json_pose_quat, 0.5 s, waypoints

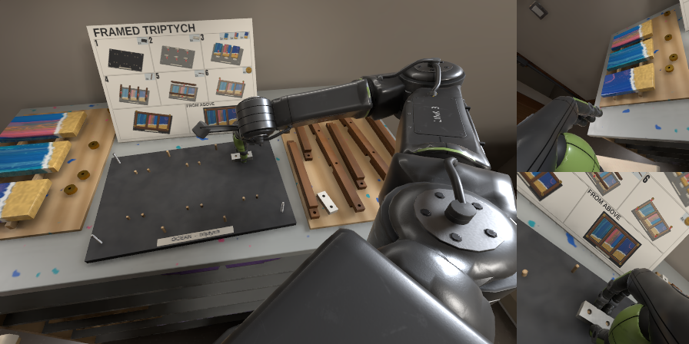R 446 -318 26, 1 1 -100, 86 -50 0, 17, tips 15 31 124, 24 63 125, 6 64 125, -10 43 56, -22 42 51. L 438 273 215, 1 0 -100, -100 0 -1, 96, tips 15 12 123, 21 -106 124, 4 -106 125, -13 -107 122, -28 -104 102. Base. Head -41 50. Camera 79 -51 492, 48 -43 -77, -66 -75 0
{"right": {"position": [0.446, -0.318, 0.026], "rotation": [0.003, -0.867, -0.499, -0.006], "gripper": 0.017, "thumb": [0.015, 0.031, 0.124], "index": [0.024, 0.063, 0.125], "middle": [0.006, 0.064, 0.125], "ring": [-0.010, 0.043, 0.056], "little": [-0.022, 0.042, 0.051]}, "left": {"position": [0.438, 0.273, 0.215], "rotation": [0.003, -0.707, 0.707, -0.004], "gripper": 0.096, "thumb": [0.015, 0.012, 0.123], "index": [0.021, -0.106, 0.124], "middle": [0.004, -0.106, 0.125], "ring": [-0.013, -0.107, 0.122], "little": [-0.028, -0.104, 0.102]}, "base": [0.000, 0.000, 0.000], "head": [-0.723, 0.872]}

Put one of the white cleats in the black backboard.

{"right": {"rotation": [0.003, -0.867, -0.498, -0.006], "gripper": 0.022, "thumb": [0.015, 0.028, 0.124], "index": [0.023, 0.066, 0.125], "middle": [0.006, 0.067, 0.125], "ring": [-0.010, 0.044, 0.055]}, "left": {"rotation": [-0.001, -0.707, 0.708, 0.000]}, "base": [0.000, 0.000, 0.001], "head": [-0.721, 0.872]}
